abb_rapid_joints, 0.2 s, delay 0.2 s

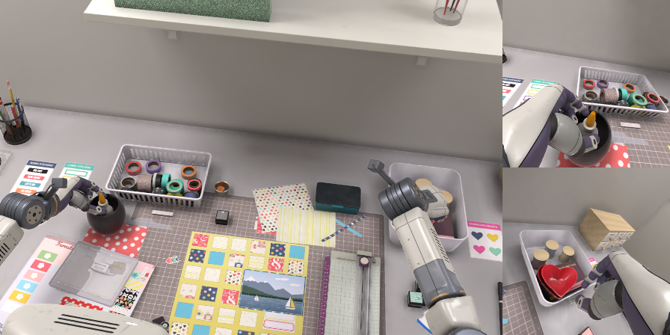R joints 67 69 -61 82 -140 76 -103, 619 -587 168, 19 -5 -98, 48 -87 14, 4, tips 15 33 124, 16 61 125, 6 43 74, -10 41 66, -21 39 60. L joints 52 37 -48 76 67 -42 48, 722 166 94, 12 -69 -71, -99 -17 0, 21, tips 15 -22 124, 15 -71 126, 6 -44 70, -10 -40 63, -22 -39 56. Torso joints 603. Base. Camera -163 -168 1170, 68 -3 -73, -2 -100 2
T_ROB_R: MoveAbsJ [67.3,68.6,-60.8,82.1,-140.1,76.0,-103.2], vmax, fine, tool0;
T_ROB_R: g_MoveTo 4.2;
T_ROB_R: Set_thumb [15.2,32.7,123.9];
T_ROB_R: Set_index [15.8,60.6,125.3];
T_ROB_R: Set_middle [6.3,43.2,74.5];
T_ROB_R: Set_ring [-9.7,40.7,65.5];
T_ROB_R: Set_little [-21.4,39.0,59.7];
T_ROB_L: MoveAbsJ [52.3,37.0,-48.4,76.0,66.7,-42.4,47.6], vmax, fine, tool0;
T_ROB_L: g_MoveTo 21.0;
T_ROB_L: Set_thumb [14.8,-22.0,124.2];
T_ROB_L: Set_index [14.9,-71.4,125.8];
T_ROB_L: Set_middle [6.4,-44.5,70.2];
T_ROB_L: Set_ring [-10.1,-40.4,62.7];
T_ROB_L: Set_little [-21.6,-39.5,55.7];
Set_torso [603.2];
Set_base [0.0,0.0,0.0];

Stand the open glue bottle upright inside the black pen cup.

T_ROB_R: g_MoveTo 4.4;
T_ROB_R: Set_thumb [15.3,32.8,124.0];
T_ROB_R: Set_index [15.3,60.3,125.4];
T_ROB_R: Set_middle [6.3,43.2,74.6];
T_ROB_R: Set_ring [-9.8,40.8,64.8];
T_ROB_R: Set_little [-21.2,39.4,59.3];
T_ROB_L: MoveAbsJ [52.8,37.8,-47.9,76.6,67.4,-43.3,47.5], vmax, fine, tool0;
T_ROB_L: g_MoveTo 20.0;
T_ROB_L: Set_thumb [14.6,-22.3,124.2];
T_ROB_L: Set_index [14.8,-70.9,125.7];
T_ROB_L: Set_middle [6.4,-44.5,72.2];
T_ROB_L: Set_ring [-10.1,-40.4,65.6];
T_ROB_L: Set_little [-20.8,-38.8,59.4];
Set_base [0.0,0.2,0.0];
